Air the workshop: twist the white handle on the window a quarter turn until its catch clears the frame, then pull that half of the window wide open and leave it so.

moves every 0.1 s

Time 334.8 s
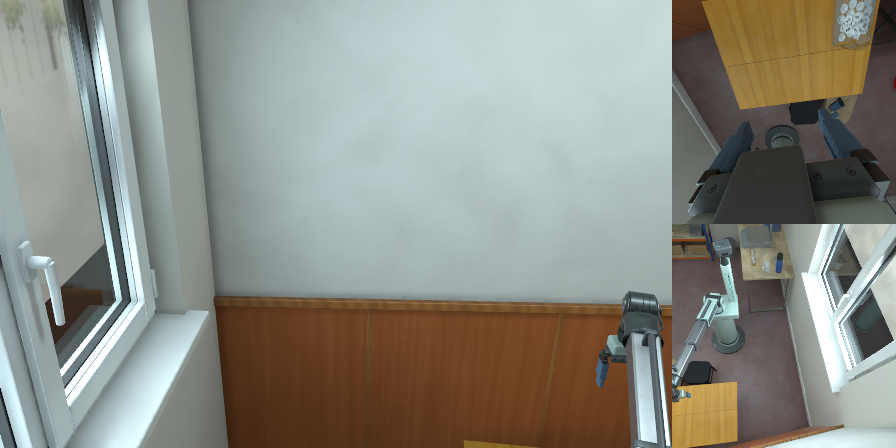C526 R680755555500600500600500492094e674706533

R500500500500500500472
R494498499501499501500
R485494496503497502500
R473490493504495503500
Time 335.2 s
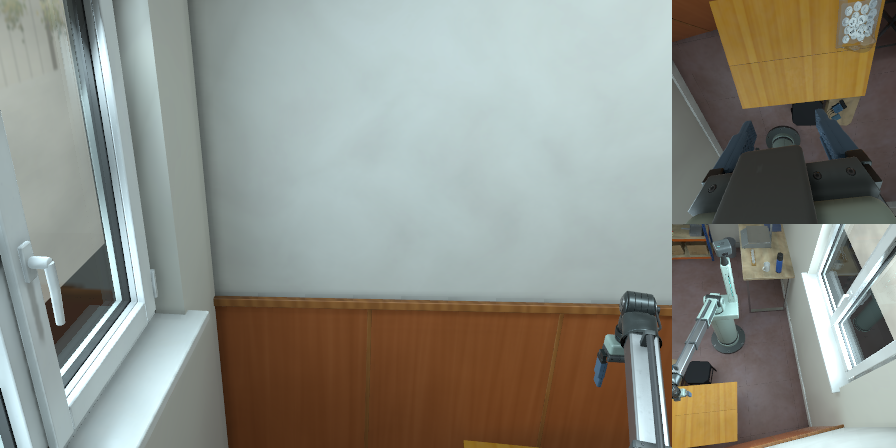C526 R676754554498600503600502495081e672705531

R464487491505494504500
R456483489506493505500
R451481487507492506500
R448480486507492506500
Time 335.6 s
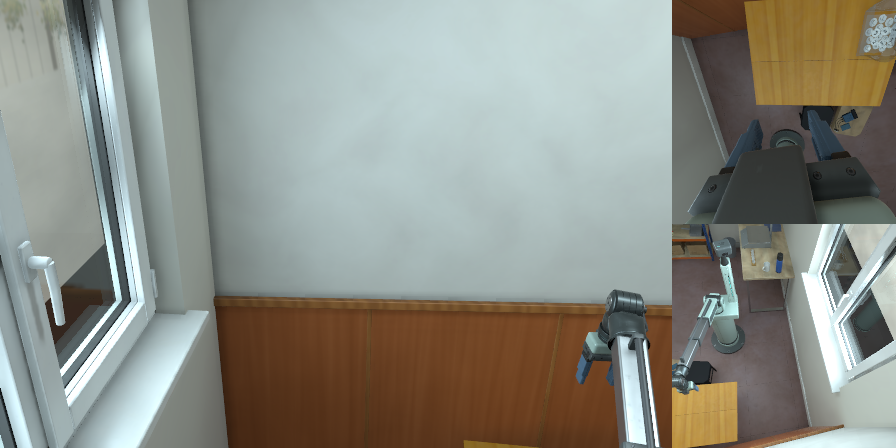C526 R658747549490599511599509506066e660700522

R446479486506492506500
R448480486506492506500
R448480487506492506500
R448480486506493505500
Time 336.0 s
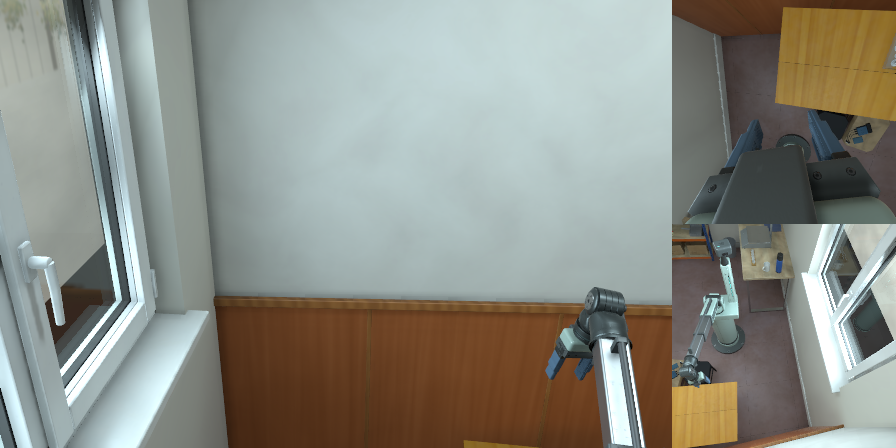C526 R638739544482597517597515517066e645694512

R448480487506493505500
R447479485506493505500
R447480486506492506500
R447480486506492506500
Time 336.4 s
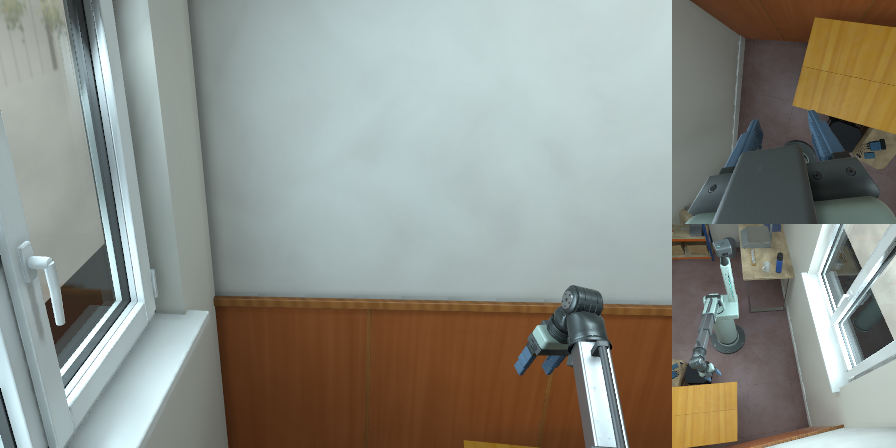C526 R617731538473594523594520528066e630689503

R447479486506493505500
R448480486506493505500
R447479485506493506500
R449480486506493505500
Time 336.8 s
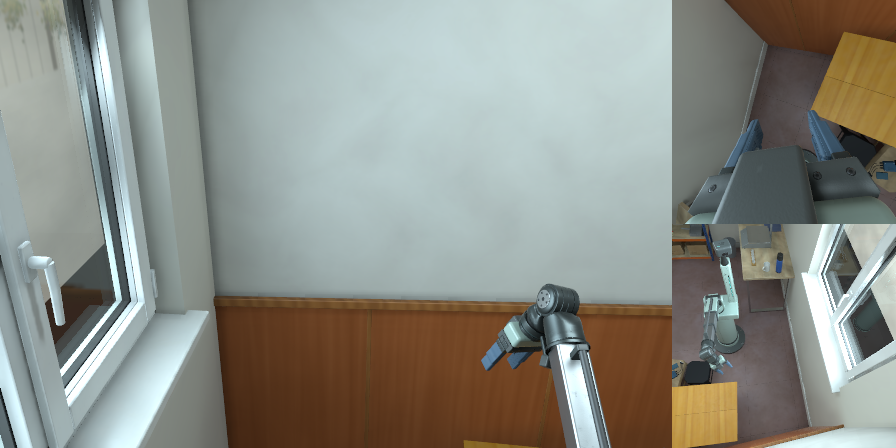C526 R592721531462588528588525541066e615684495

R448479486506493505500
R447479486506493505500
R447479485505493506500
R448479485505493505500
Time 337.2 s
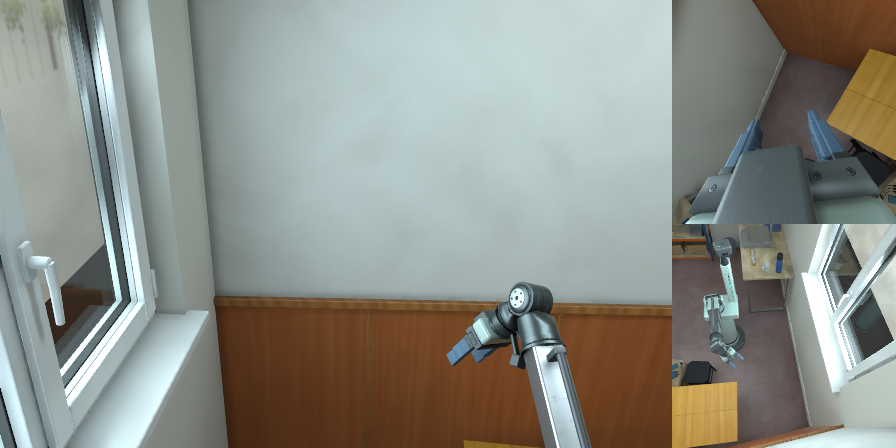C526 R573714526455584530583526550066e600679487

R448479485506493505500
R448480485506493505500
R448479485506493506500
R447478485506493505500
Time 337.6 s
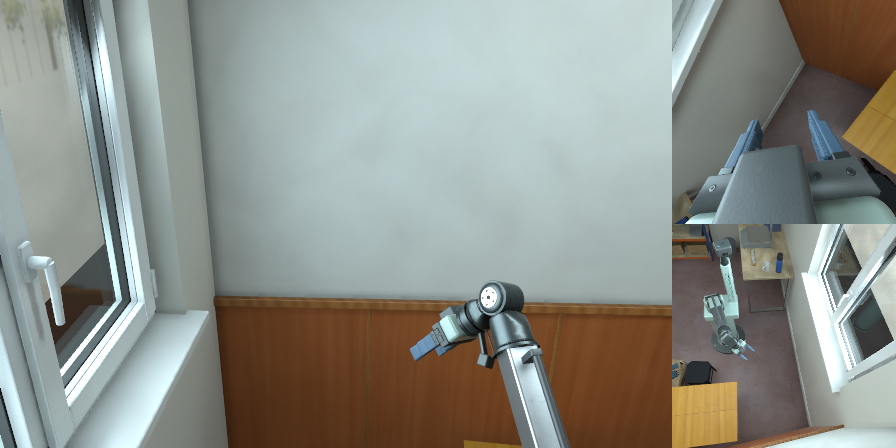C526 R551705519446578532575527560066e586674480

R449479486505493505500
R447479485505493505500
R448479485506493505500
R448479484506493505500
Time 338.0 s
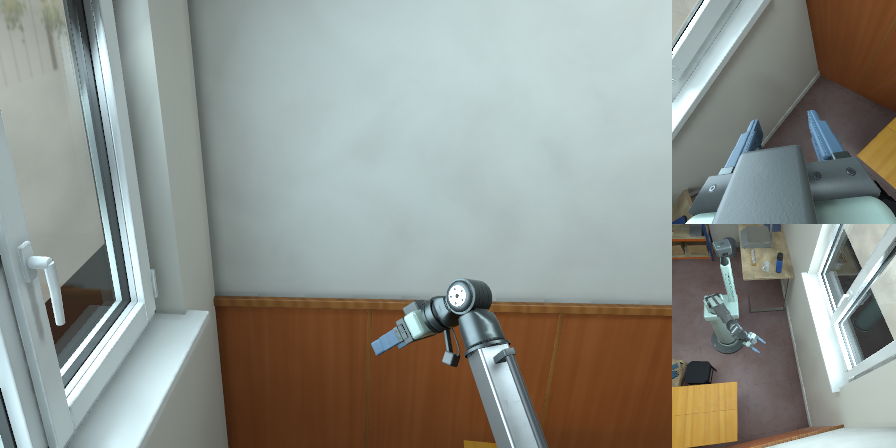C526 R529696512438571532567527569066e570670475

R449479485506493505500
R448479485505493505500
R447479485505493506500
R449479485506493505500
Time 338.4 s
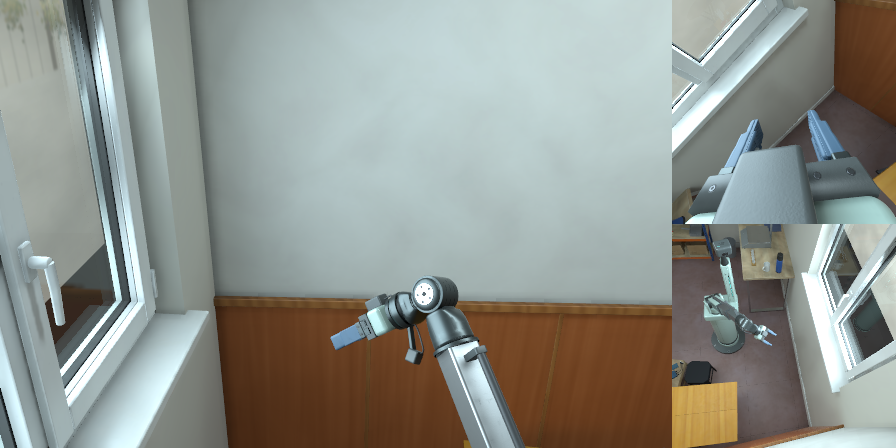C526 R505686505429563531556525579066e555666470

R448479484506493505500
R447479484506493505500
R448479485506493505500
R447478484506493505500
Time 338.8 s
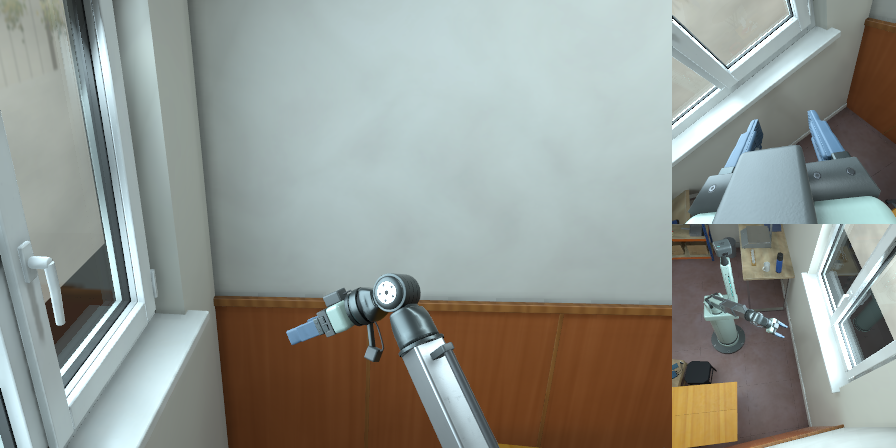C526 R483677498422556529547521586066e539661465

R449478484505493505500
R448478484505493505500
R448478484506493506500
R448479484506493506500
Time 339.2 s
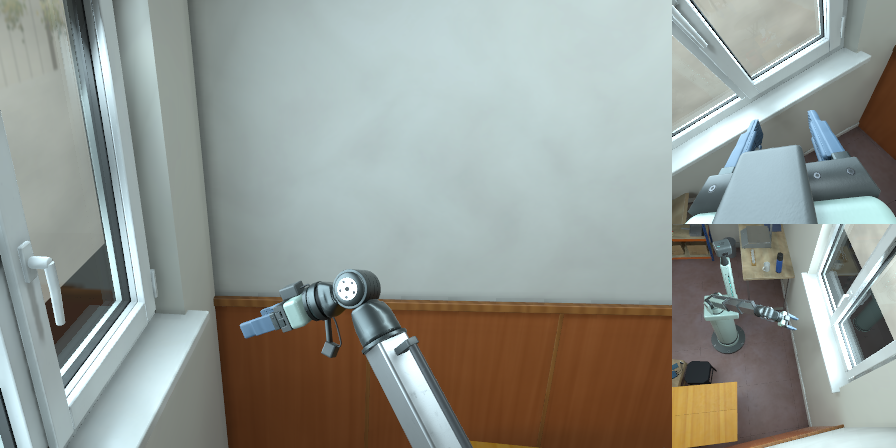C526 R464669492416548525538518591066e523657462

R449479484506493505500
R448479484506493505500
R449479484505493505500
R448479484505493505500
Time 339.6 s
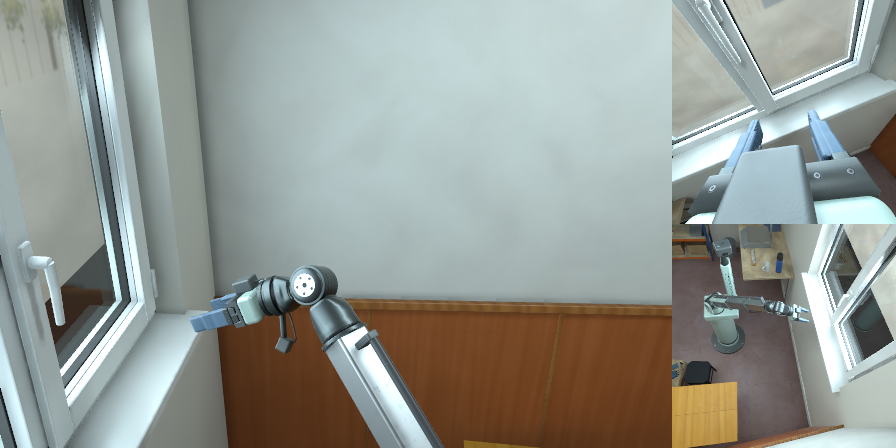C526 R439659484410539519526512596066e506652459

R449479484506493505500
R449479484506493505500
R448479484506493505500
R453480485505493505500
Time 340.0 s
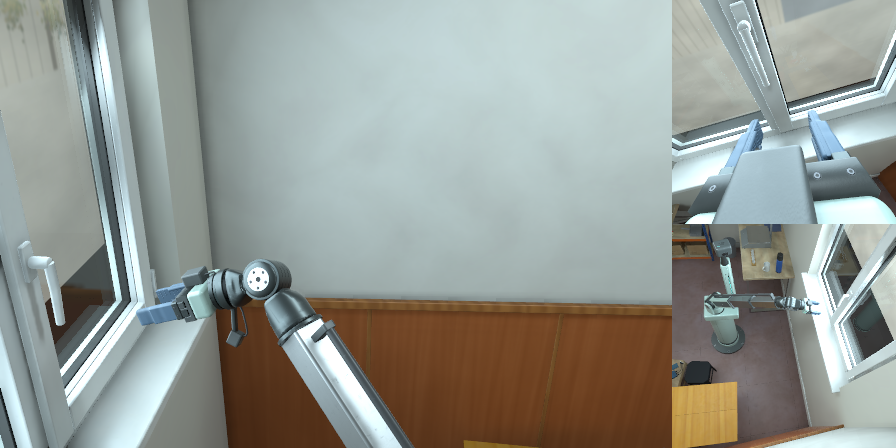C526 R418651478406532513516505599066e488648456

R458482486505494505500
R465485488505495504500
R474489492503496503500
R484493495502497502500
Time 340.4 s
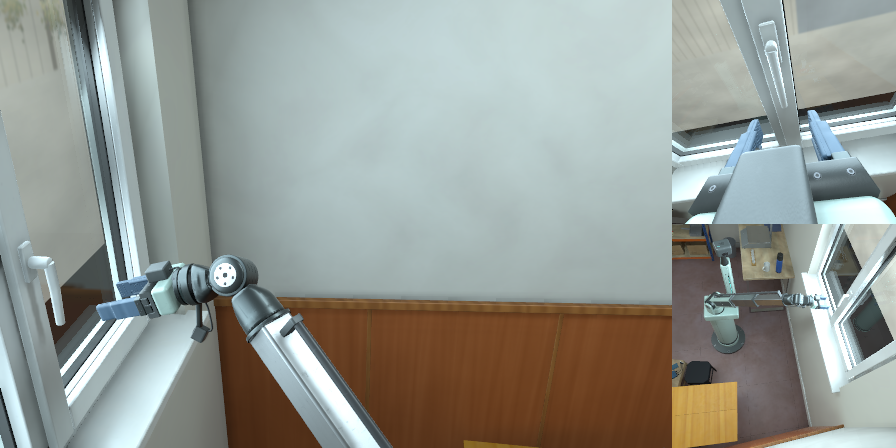C526 R404645473404526508509501600066e476645455

R493497498
hold
hold
R499501501500500500475
R492503501500500499500
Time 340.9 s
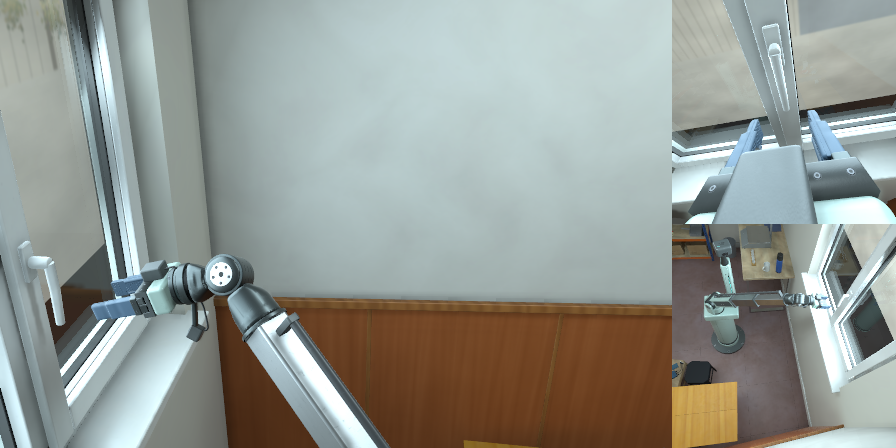C526 R404644473404526508508500600066e474644455

R482507502500500497500
R471511502499500494500
R463514503499500492500
R459515503499500493500
